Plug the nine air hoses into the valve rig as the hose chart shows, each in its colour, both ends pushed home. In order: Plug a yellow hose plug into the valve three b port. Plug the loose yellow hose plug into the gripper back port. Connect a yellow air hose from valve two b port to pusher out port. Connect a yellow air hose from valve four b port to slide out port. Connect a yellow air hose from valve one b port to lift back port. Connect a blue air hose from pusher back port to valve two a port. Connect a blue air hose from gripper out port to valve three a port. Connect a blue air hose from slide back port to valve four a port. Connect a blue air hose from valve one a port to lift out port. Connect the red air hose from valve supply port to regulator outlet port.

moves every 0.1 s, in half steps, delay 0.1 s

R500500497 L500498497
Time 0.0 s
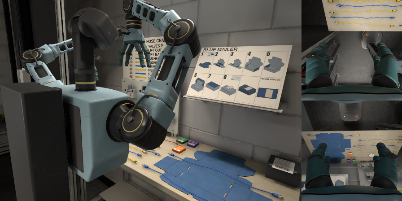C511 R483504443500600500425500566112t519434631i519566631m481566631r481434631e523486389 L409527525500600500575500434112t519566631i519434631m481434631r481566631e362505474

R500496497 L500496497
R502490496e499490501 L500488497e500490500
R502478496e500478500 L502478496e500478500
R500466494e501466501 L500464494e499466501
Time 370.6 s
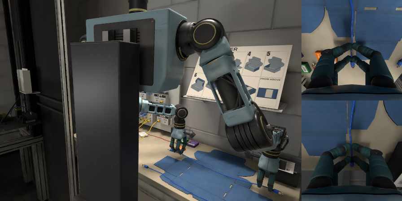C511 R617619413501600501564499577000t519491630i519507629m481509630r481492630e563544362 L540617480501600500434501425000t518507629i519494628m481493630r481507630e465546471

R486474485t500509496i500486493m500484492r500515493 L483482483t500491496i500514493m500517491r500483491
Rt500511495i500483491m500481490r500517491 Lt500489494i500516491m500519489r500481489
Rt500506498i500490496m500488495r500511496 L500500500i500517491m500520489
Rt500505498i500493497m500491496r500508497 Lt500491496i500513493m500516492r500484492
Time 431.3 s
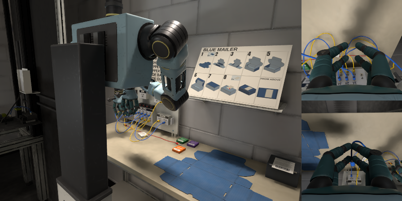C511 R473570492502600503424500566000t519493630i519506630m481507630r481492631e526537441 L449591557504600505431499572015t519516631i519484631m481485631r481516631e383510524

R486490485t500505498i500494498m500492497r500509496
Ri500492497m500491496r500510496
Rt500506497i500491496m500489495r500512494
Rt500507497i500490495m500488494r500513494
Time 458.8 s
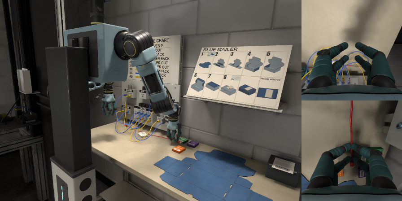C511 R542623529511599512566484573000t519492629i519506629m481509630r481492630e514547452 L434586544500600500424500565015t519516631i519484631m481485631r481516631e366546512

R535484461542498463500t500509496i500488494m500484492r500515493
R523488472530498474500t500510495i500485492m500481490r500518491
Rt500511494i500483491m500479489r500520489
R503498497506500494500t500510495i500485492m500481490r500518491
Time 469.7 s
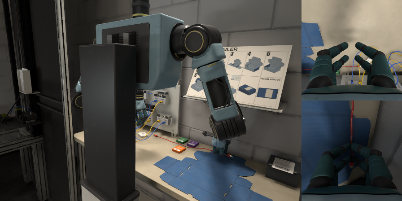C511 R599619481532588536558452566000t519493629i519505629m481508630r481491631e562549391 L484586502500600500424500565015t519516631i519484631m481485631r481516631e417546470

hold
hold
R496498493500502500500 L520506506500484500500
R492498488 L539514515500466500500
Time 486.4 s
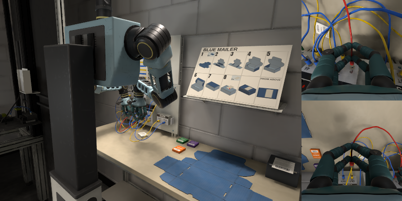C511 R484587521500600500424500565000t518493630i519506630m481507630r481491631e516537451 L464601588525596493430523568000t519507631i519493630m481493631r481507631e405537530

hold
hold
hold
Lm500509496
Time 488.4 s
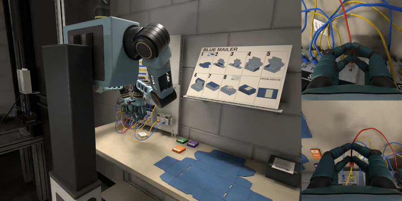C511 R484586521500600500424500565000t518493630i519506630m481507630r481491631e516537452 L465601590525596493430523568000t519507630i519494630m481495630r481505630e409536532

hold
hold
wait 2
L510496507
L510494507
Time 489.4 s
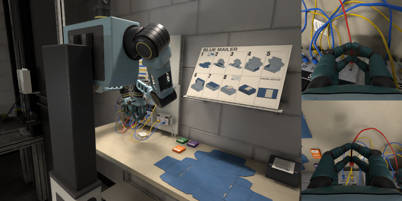C511 R484586521500600500424500565000t518493630i519506630m481507630r481491631e516537452 L465601590525597493430523568000t519507630i519494630m481495630r481506630e409536532

L511494509
L510494507i500507497m500507497r500493497
Lt500494497i500509496m500508496r500491496
L508496506i500508496m500508496r500491496
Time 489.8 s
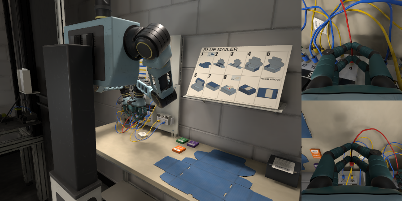C511 R484586521500600500424500565000t518493630i519506630m481507630r481491631e516537452 L466600591525596493430523568000t519507630i519494630m481495630r481506630e409536533

Li500509496m500510496r500490495
Lt500493497i500511495m500511495r500488495
Li500512494m500512494r500487494
Lt500496498i500506497m500507497r500493497
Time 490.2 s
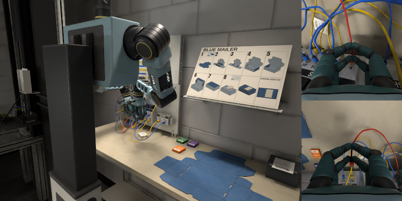C511 R484586521500600500424500565000t518493630i519506630m481507630r481491631e516537452 L466600591525596493430523568000t519506630i519494630m481494630r481506630e409536533

hold
Lm500506497
L504496502t500499499i500502498m500503498r500497498
L501496499t500505500i500495500m500496500r500504500
L500496497t500508501i500491501m500491501r500509501
R503500497500502500500 L499494496t500508501i500491502m500491501r500509501
R510498490500508500500 L489484491r500510502
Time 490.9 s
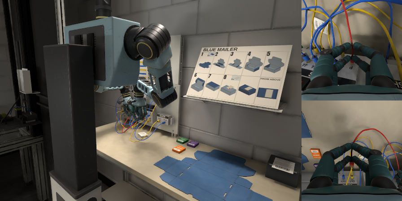C511 R485587521500600500424500565000t518493630i519506630m481507630r481491631e516537451 L466600591526596494430523568007t519512631i519489630m481489631r481510630e408536532

R520498481501516499500 L476474481r500505500
R528498474501522499500 L464470468i500499500r500501500
R533498471501526499500 L456474454501500504500
R539500468501530499500 L447482435503500506500
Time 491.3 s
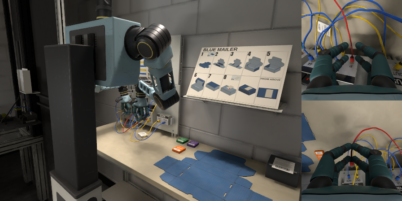C511 R488586519501600501431500573000t518493630i519506630m481507630r481491631e518539449 L462596588526596494430523568015t519516631i519485631m481484631r481516631e403537531

R543500470501532499500 L436486418504500507500e414512447
R545500469501532499500 L423488396505502509500e400506432
R546500467501532499500 L420488380505506511500
R545500469502532496500 L436488365505520517500
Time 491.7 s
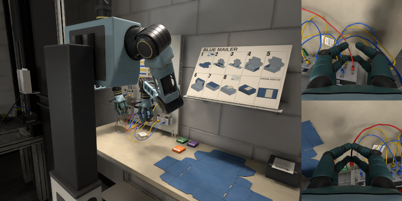C511 R496587514501600501446500584000t518493630i519506630m481507630r481491631e521542443 L450593573521598498429517569015t519516631i519485631m481484631r481516631e387539521

R543500470502532496500 L464488358505536520500
R540500473500530497500 L499492360504554521500
R537500476500526497500 L529496371504564521500
R535500478500524497500 L541498389502564520500e521508510
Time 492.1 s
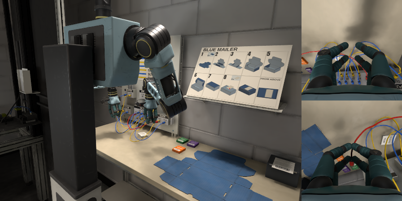C511 R503587509503600502464500593000t518493630i519506630m481507630r481491631e524544436 L444591549510600499446506584015t519516631i519485631m481484631r481516631e373535513

R530500482500520497500 L541496409502556517500e531516512
R517500486500514500500 L526496440503536511500
R506500492500506500500 L512496469501518504500
L502498490
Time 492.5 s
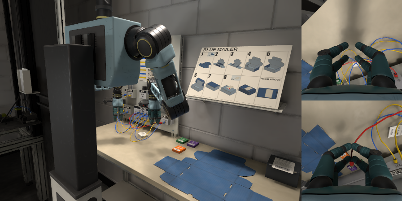C511 R508587506504600501474500597000t518493630i519506630m481507630r481491631e526545433 L450591535500600500473500596015t519516631i519485631m481484631r481516631e377537514

hold
hold
hold
hold
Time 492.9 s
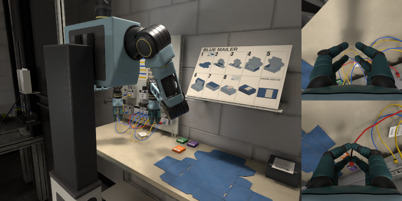C511 R508587506505600501475500597000t518493630i519506630m481507630r481491631e526545433 L450591535500600500474500597015t519516631i519485631m481484631r481516631e377537515

R502498496 B500500501
B500501507
B500502519
B501503532
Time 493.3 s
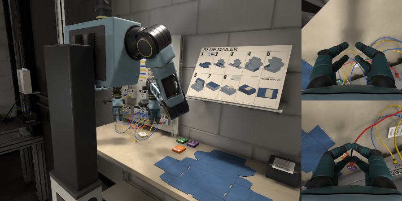C511 R507587507504600501473500596000t518493630i519506630m481507630r481491631e526545433 L449591535500600500473500596015t519516631i519485631m481484631r481516631e376537514

B501503545
B501504556
B501505565
B501506571
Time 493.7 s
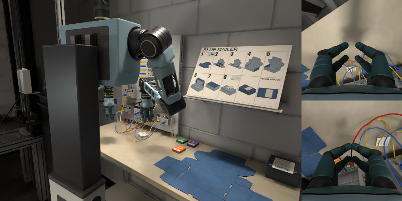C511 R495587517504600502460500591000t518493630i519506630m481507630r481491631e524545445 L433591536500600500459500591015t519516631i519485631m481484631r481516631e366537506

B501507574
B501507575
B501506574
B501506570
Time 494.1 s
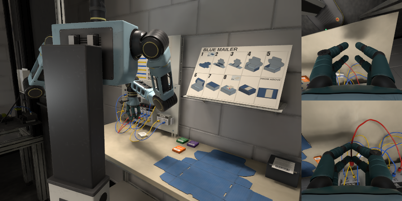C511 R473587528504600503440500580000t518493630i519506630m481507630r481491631e518545464 L409591533500600500440500580015t519516631i519485631m481484631r481516631e350537489

B502505563
B501504554
B501503544
B501503531
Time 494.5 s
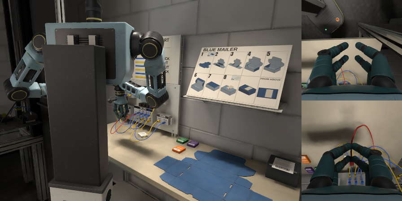C511 R455587533503600503427500568000t518493630i519506630m481507630r481491631e510545479 L391591527500600500427500568015t519516631i519485631m481484631r481516631e340537472

B500502518
hold
hold
hold
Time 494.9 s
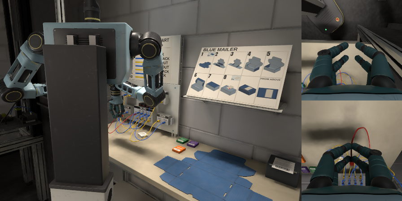C511 R449587534503600504424500565000t518493630i519506630m481507630r481491631e506545483 L386591524500600500424500565015t519516631i519485631m481484631r481516631e337537465

hold
hold
hold
hold
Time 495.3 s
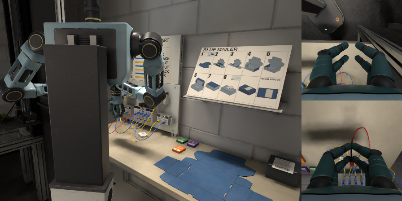C511 R450587534503600504424500565000t518493630i519506630m481507630r481491631e506545483 L386591524500600500424500565015t519516631i519485631m481484631r481516631e337537466

hold
hold
R512498539
R522492578
R537464606503500497500
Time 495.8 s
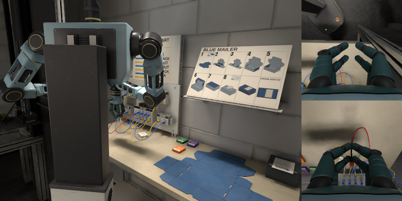C511 R450587535503600503424500565000t518493630i519506630m481507630r481491631e506544484 L386591524500600500424500565015t519516631i519485631m481484631r481516631e337537466

R550434605506502497500
R558402593507502496500
R562388579509502495500
R565400574509500495500
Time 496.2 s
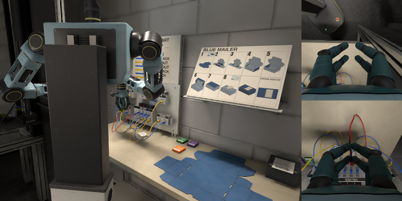C511 R458577554505600505425500566000t518493630i519506630m481507630r481491631e506537495 L386591525500600500424500565015t519516631i519485631m481484631r481516631e337537466

R565424571
R559458565503500497500
R551480554
R533494532
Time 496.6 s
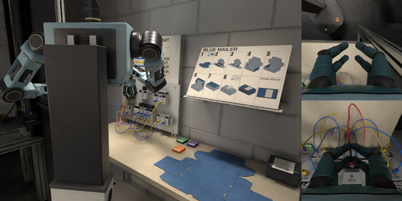C511 R469563567507599508424500566000t518493630i519506630m481507630r481491631e508528503 L386591524500600500424500565015t519516631i519485631m481484631r481516631e337537466

hold
R506498500
hold
hold
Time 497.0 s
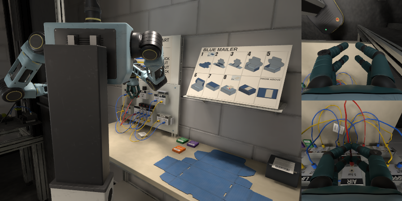C511 R473562572507599509425500566000t518493630i519506630m481507630r481491631e509526504 L386591524500600500424500565015t519516631i519485631m481484631r481516631e337537466

R500500497
hold
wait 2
R500500494
hold
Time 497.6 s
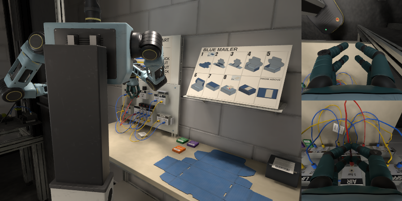C511 R473562572507599509425500566000t518493630i519506630m481507630r481491631e509526504 L386591524500600500424500565015t519516631i519485631m481484631r481516631e337537466

hold
hold
R512498510501502499500
R522498520503502497500
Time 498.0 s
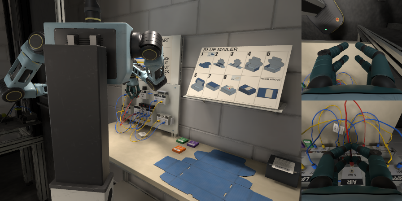C511 R473562571508599509425500566000t518493630i519506630m481507630r481491631e509526504 L386591524500600500424500565015t519516631i519485631m481484631r481516631e337537466

R523498522
R519500517
R514504512
R511506509
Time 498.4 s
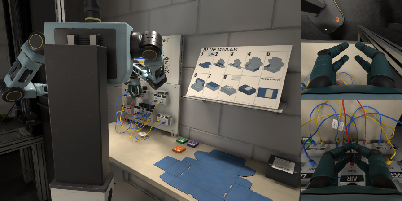C511 R476562575509599510425500566000t518493630i519506630m481507630r481491631e509525505 L386591525500600500424500565015t519516631i519485631m481484631r481516631e337537466

R508504506
R507502504
R507500502
hold
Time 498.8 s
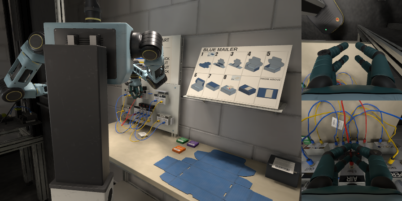C511 R477563577509599510425500566000t518493630i519506630m481507630r481491631e509524506 L386591524500600500424500565015t519516631i519485631m481484631r481516631e337537466

hold
hold
R506498500
R508498503
R511500506
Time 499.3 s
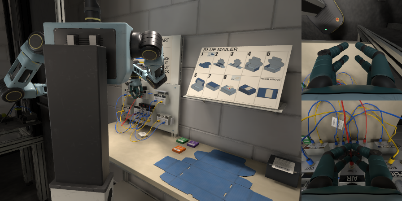C511 R478563577509599510425500566000t518493630i519506630m481507630r481491631e510524506 L386591524500600500424500565015t519516631i519485631m481484631r481516631e337537466

R513500507
R513500507
R514500509
R513500507t500504498i500493497m500494497r500507497
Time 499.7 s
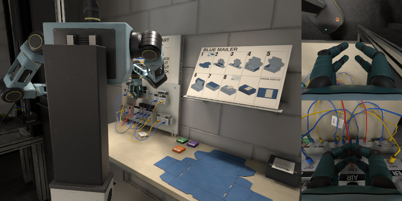C511 R479563578509599510425500566000t518493630i519506630m481504629r481494630e510523506 L386591524500600500424500565015t519516631i519485631m481484631r481516631e337537466

R514500509t500505498i500492497m500493497r500508497
R515500507t500506497i500491496m500491496r500509496
Rt500507497i500490495m500489495r500511495
Ri500489495m500488495r500512494
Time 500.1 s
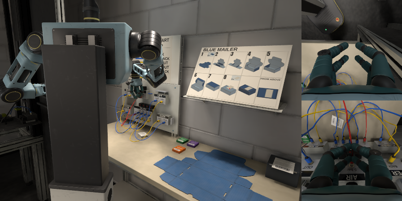C511 R479563578508599510425500566000t518494630i519505630m481506630r481494630e510523507 L386591524500600500424500565015t519516631i519485631m481484631r481516631e338537466

Rt500508496i500488493m500487493r500513493
Rt500509496i500486493m500485493r500514493
Rm500484492r500516492
Rt500510495i500484492m500483491r500517491
R514500506t500511494i500483491m500482490r500518490
R514498506t500512494i500482490m500481489r500519489
R514496506i500481489m500480488r500520488
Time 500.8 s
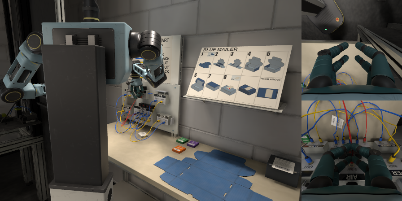C511 R479563578508599509425500566000t518494630i519505629m481506630r481495630e510523507 L386591524500600500424500565015t519516631i519485631m481484631r481516631e338537466

Rt500513493i500480488m500478487
R513498507t500514493i500479488r500522487
R513498507t500515492i500478486m500477486r500523486
R511498506i500477486m500476485r500524485
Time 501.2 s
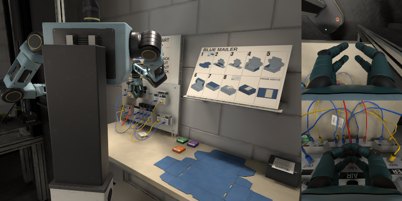C511 R479563579508599510425500566000t518494630i519505629m481505630r481495630e510522507 L386591524500600500424500565015t519516631i519485631m481484631r481516631e338537466

R513498505i500477486
hold
R513500507
hold
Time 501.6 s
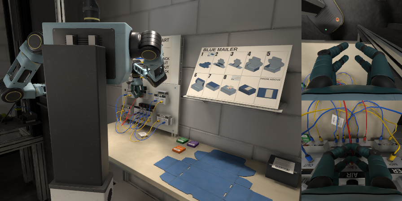C511 R480562579508599509425500566000t518494630i519504629m481505630r481495630e510522507 L386591524500600500424500565015t519516631i519485631m481484631r481516631e338537466

hold
hold
R507500502
R506500497t500510495i500485491m500483490r500516490
R504500496t500499499i500499498m500498498r500502498
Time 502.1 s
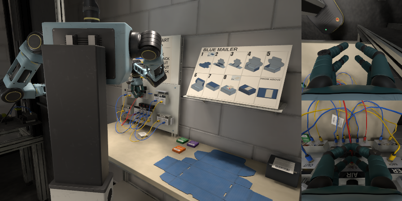C511 R480562579508599509425500566000t518494630i519504629m481505630r481495630e510522507 L386591524500600500424500565015t519516631i519485631m481484631r481516631e338537466

R503498494t500491501i500510501m500509501r500491501
R496486487t500491502i500510502m500510502r500490502
R484474477i500509502m500511502r500492501
R470472462m500506501
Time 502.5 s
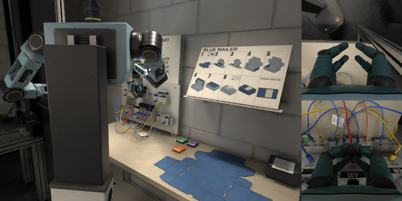C511 R480562579509599510425500566007t518487630i519511630m481510630r481489631e510523507 L387591525500600500424500565015t519516631i519485631m481484631r481516631e338537466

R458480447t500499500m500502500
R444492426
R432500408497500503500
R424508388494498506500e503530475
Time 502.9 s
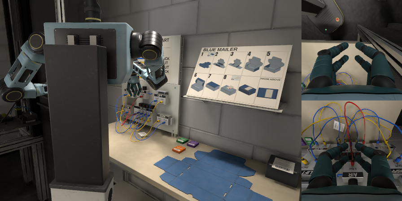C511 R473558570509599511425500566015t518485631i519515631m481516631r481485631e510526504 L386591524500600500424500565015t519516631i519485631m481484631r481516631e337537466

R425514381490498507500e519516482
R447514410491498505500e521504493
R476508451
hold
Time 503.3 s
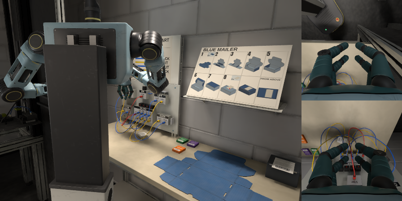C511 R460560552506599508424499566015t518485631i519515631m481516631r481485631e512530500 L386591524500600500424500565015t519516631i519485631m481484631r481516631e337537466

hold
hold
R479472473t500494500i500506500m500506500r500494500e501484513 Lt500506500i500494500m500494500r500506500
R458444447t500482500i500518500m500518500r500482500e503460530 Lt500516500i500483500m500484500r500516500
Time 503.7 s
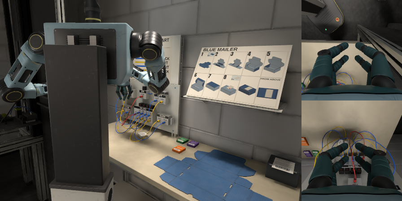C511 R459560550505600507424500566015t518485631i519515631m481516631r481485631e512530500 L386591525500600500424500565015t519516631i519485631m481484631r481516631e337537466

R438420426t500471500i500529500m500528500r500471500e503434547
R438420423t500465500i500536500m500536500r500464500e501418554
R469460458t500466499i500532500m500531500r500468500e516424543
R506506500t500478499i500524499m500524499r500476499e533444524
